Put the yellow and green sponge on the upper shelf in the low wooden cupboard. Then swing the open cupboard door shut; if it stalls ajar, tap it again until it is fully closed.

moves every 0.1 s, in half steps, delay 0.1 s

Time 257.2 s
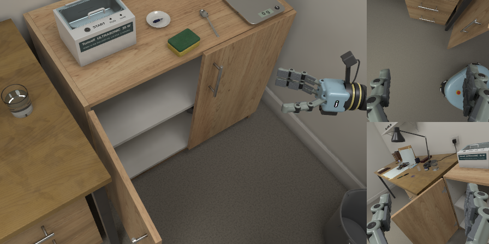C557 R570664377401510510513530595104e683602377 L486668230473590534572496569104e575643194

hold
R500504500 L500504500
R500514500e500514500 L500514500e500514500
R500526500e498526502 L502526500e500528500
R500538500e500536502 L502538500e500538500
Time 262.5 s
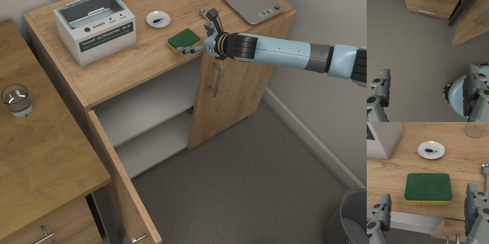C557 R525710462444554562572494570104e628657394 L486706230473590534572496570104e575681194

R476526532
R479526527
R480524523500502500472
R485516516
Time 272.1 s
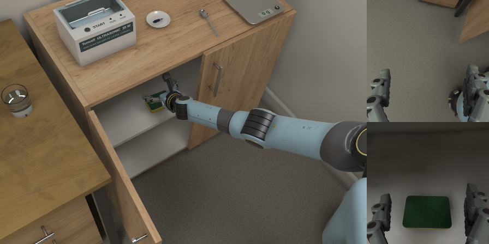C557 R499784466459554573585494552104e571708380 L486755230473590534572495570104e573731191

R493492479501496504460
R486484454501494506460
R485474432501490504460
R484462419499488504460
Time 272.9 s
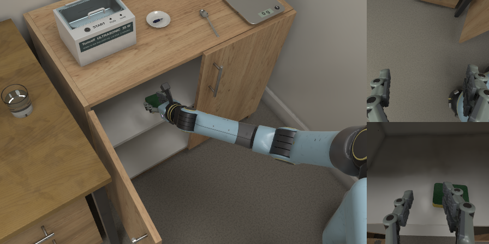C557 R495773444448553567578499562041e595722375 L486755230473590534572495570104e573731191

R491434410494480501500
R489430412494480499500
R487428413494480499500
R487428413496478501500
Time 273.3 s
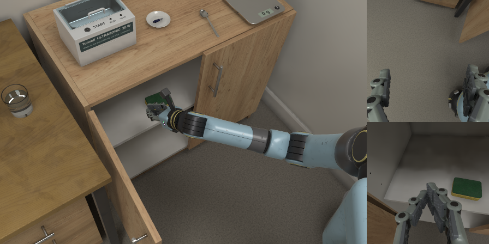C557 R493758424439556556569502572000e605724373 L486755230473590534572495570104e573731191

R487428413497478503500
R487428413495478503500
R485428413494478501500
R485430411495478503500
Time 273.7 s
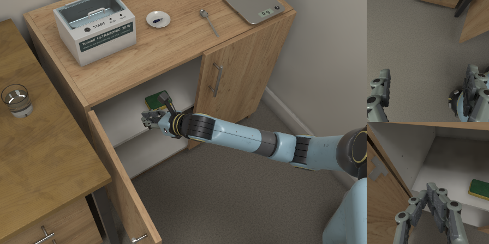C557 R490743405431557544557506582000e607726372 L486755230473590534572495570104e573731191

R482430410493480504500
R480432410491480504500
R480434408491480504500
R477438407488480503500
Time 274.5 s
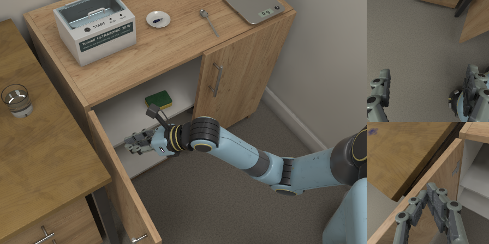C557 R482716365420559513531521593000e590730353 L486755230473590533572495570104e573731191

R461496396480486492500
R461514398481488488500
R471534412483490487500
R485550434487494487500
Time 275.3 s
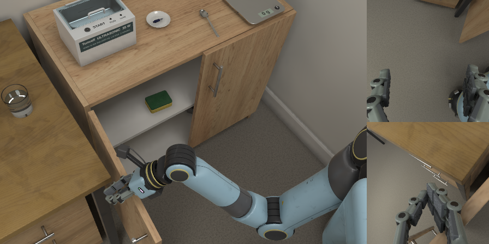C557 R474725334429569489522537590000e579729325 L486755230473590534572495570104e573731191

R574524574509502502500
R570520587511502504500
R561512593511502506500
R558500596512504510500 L500498500
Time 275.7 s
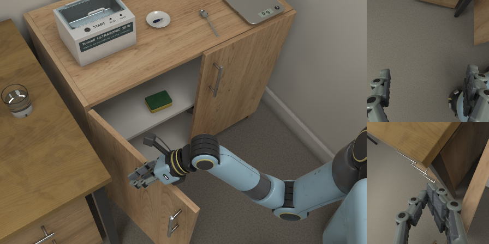C557 R488728348428569496524531592000e595733342 L486755230473590534572495569104e573731191

R552494597514504509500
R544494599515504505500
R534494599515504503500
R527496596513504503500
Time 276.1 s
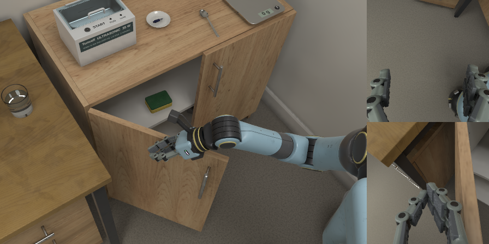C557 R500727370424565505525522594000e614723376 L486755230473590534572495570104e573731190

R520498592513504501500
R513500587511504502500
R507500580508504500500
R504498573508504500500
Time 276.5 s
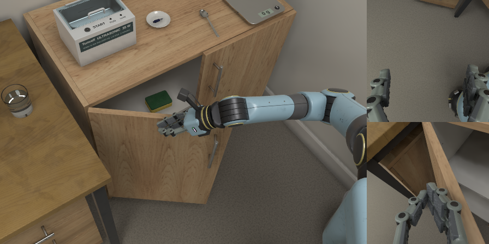C557 R504727390423563513527514595000e625701400 L486755230473590534572495570104e573731191

R498498566508506500500
R496500558506506501500
R496500554504504501500
R495500550502504502500
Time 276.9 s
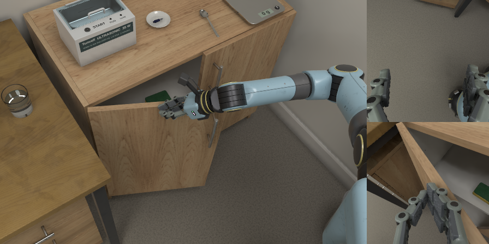C557 R504727404423562518530510595000e626689407 L486755230473590534572495570104e573731191

R492498547503504503500
R491498543503504503500
R494498538502504502500
R495498534502504502500
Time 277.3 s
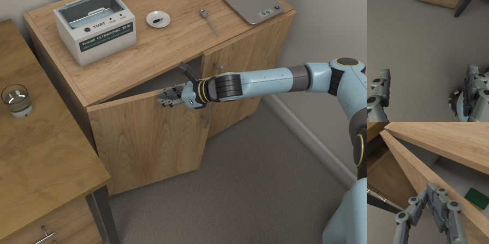C557 R502727415423560521532508594000e625685409 L486755230473590534572495570104e573731191

R495498532
R494498528502502502500
R495498526502502502500
R496500521500504502500
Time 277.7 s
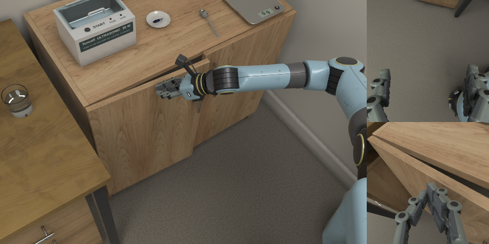C557 R501727422423559523534507594000e624685409 L486755230473590534572495570104e573731191

R499498515
hold
hold
hold
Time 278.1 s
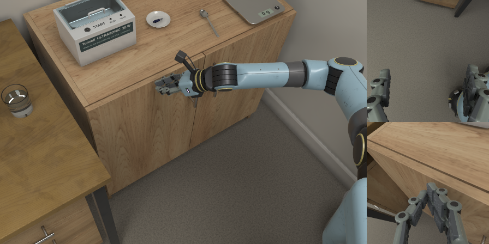C557 R500726425423558525536508593000e624685409 L486755230473590534572495570104e573731191

R504498483500500500540
R510492463500500500540
R518488441500500500540
R523486427500500500540
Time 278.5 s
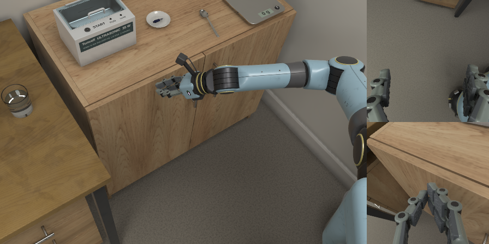C557 R501726421423558525536507593004e625684410 L486755230473590534572495570104e573731191

R521486430500500500540
R519488445500498500540
R510494469500498500540
R502498491500500500540
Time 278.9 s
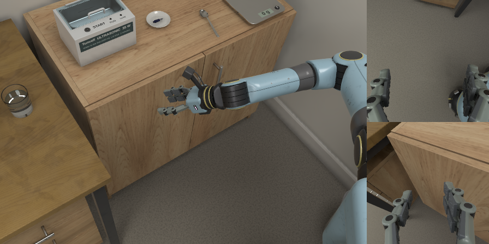C557 R506723407422558525536507593058e627680411 L486755230473590534572495570104e573731191

R500500500500500500532
hold
hold
hold
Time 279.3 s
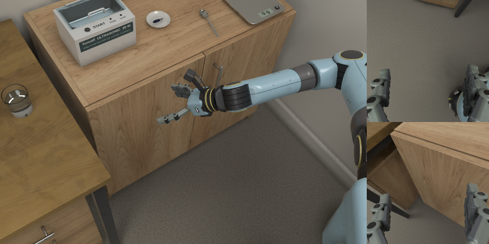C557 R506723406422558525535507593104e627680411 L486755230473590534572495570104e573731191

hold
hold
hold
hold
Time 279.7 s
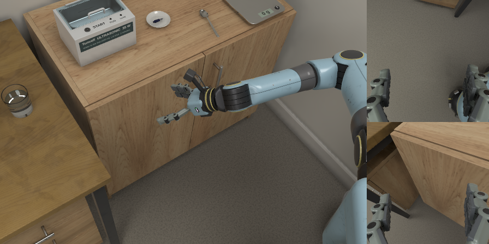C557 R506723406422558525535507593104e627680411 L486755230473590534572495570104e573731191

hold
hold
hold
hold
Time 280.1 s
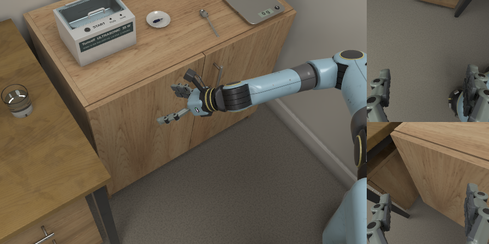C557 R506723406422558525535507593104e627680411 L486755230473590534572495570104e573731191

done
